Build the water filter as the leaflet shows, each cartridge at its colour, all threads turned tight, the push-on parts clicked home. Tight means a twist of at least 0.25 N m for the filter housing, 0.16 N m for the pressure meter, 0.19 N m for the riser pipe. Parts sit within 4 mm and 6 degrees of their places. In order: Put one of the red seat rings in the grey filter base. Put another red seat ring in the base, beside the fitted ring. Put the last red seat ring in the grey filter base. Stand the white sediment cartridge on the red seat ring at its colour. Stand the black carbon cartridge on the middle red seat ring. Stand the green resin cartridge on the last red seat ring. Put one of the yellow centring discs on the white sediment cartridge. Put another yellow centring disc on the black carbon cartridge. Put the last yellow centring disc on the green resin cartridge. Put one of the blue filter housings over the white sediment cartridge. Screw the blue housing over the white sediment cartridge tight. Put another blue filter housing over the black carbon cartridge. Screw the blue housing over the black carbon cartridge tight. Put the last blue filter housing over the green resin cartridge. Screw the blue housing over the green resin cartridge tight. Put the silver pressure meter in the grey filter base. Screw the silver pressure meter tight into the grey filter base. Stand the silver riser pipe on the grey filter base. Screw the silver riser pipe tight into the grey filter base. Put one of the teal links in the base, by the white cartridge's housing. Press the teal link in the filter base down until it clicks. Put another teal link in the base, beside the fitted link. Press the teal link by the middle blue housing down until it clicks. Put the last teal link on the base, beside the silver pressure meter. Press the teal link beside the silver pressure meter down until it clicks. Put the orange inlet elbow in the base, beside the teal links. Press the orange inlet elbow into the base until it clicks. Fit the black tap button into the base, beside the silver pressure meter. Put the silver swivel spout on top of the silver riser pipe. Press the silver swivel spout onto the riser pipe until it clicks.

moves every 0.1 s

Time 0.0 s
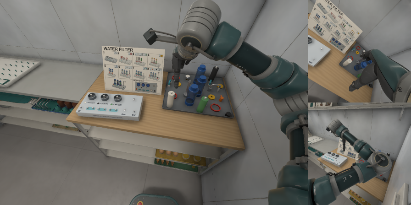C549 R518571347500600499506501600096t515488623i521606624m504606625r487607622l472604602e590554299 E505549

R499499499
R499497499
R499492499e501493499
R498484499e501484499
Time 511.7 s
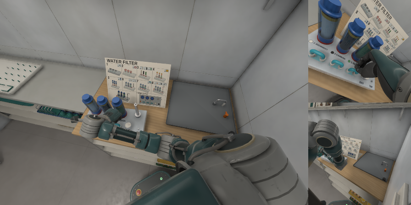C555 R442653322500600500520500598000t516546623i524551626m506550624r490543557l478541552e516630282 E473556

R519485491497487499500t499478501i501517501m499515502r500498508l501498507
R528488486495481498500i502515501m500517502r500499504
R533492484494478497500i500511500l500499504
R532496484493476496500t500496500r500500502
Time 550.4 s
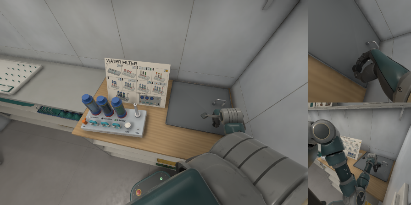C555 R587666329517596479520517596023t515529624i524567625m506568625r490542557l478541552e574623232 E473556

R446495522r500501499l500501499
R446496520t502519494i498490497m500489496r500501499
R445496517500498500500
R444496514500496500500
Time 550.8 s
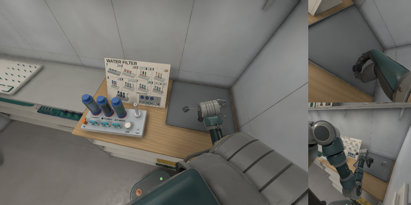C555 R565664336518596479519517597022t515530624i523567625m506568625r490543556l478542551e566629242 E473556

R443496510500492500500
R443496507500489500500t502515496i499492498m500490497
R442496503500485500500t501513496m500491497
R442495500500484501500i499493498m500492497e496503512
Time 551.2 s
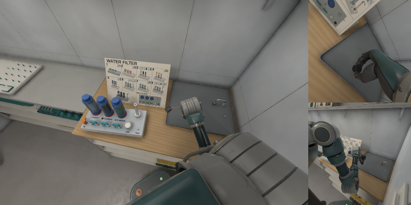C555 R542663339521596482502518598023t515529624i524566625m507567625r490543556l478542551e559633248 E473556

R442496496500483501500e503500513
R443496492500484500500e499501512
R444496488500486500500t502517495i499492498m499491497
R443496485500489501500t502519495i499491498m499490497
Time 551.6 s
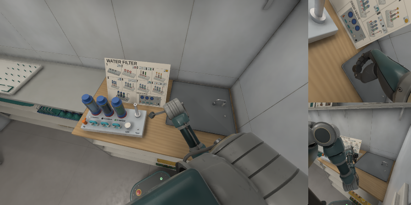C555 R520661335524596487482517597023t515529624i524566625m506567625r490543556l478542551e558633252 E473556

R444496483500494501500t502520494e487504510
R445496481t502516495i499492498m500491497e491502517
R448496479t502518494i499491497m500490496e491502520
R447497478t502519494i499490497m500489496e486502521
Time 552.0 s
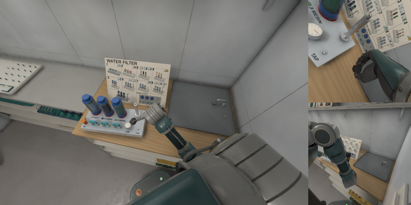C555 R501660329524596488479517596023t515529624i524566625m506567625r490543556l478542551e552635258 E473556

R446497478e482502523
R447497479e477501521
R453498480e472502512
R462499483
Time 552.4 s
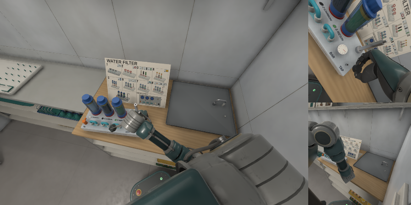C555 R479659320524596488479517596022t515529624i524566625m506567625r490543556l478542551e543635265 E473556

R475501488
R488503494t501517495i498492498m500490497
R496503498t501513496i498494498m500492497
hold
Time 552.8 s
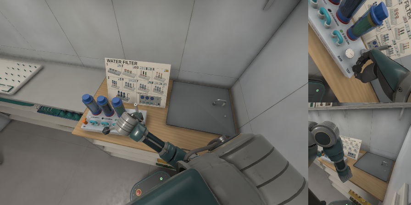C555 R474660318524596488479517596023t515529624i524566625m506567625r490543556l478542551e538636265 E473556

Rt501513497
hold
hold
R500500498
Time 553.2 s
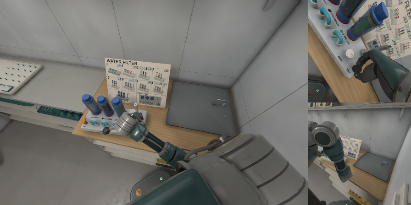C555 R474660318524596488478517596023t515528625i523566625m506567625r490543556l478542551e538636265 E473556

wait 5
R500500498
hold
hold
hold
R499500499501500500500t502519494i499492498m499491496
R498500499502500500500t502520494i499491498m499490496
